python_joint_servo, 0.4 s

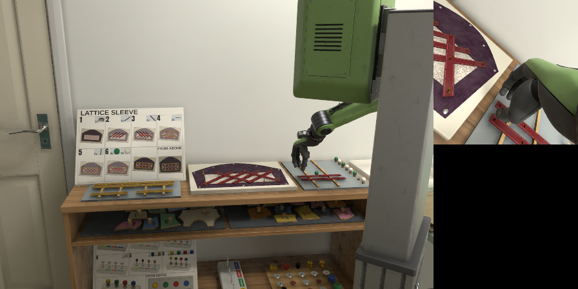R joints -41 57 108 -48 86, 299 -468 69, 3 -3 -100, 76 -65 4, 24, tips 15 27 125, 23 66 125, 6 66 125, -10 41 66. Torso joints 874. Base. Camera -209 867 548, 53 -80 -27, -83 -55 0
arm.servo_j([-0.710, 0.994, 1.882, -0.832, 1.505])
arm.gripper.move(0.024)
arm.move_thumb(0.015, 0.027, 0.125)
arm.move_index(0.023, 0.066, 0.125)
arm.move_middle(0.006, 0.066, 0.125)
arm.move_ring(-0.010, 0.041, 0.066)
torso.move(0.874)
base.move(0.000, 0.000, 0.000)

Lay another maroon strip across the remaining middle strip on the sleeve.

arm.servo_j([-0.718, 1.000, 1.883, -0.827, 1.512])
arm.move_thumb(0.015, 0.027, 0.124)
arm.move_index(0.024, 0.066, 0.126)
base.move(0.000, 0.000, -0.034)
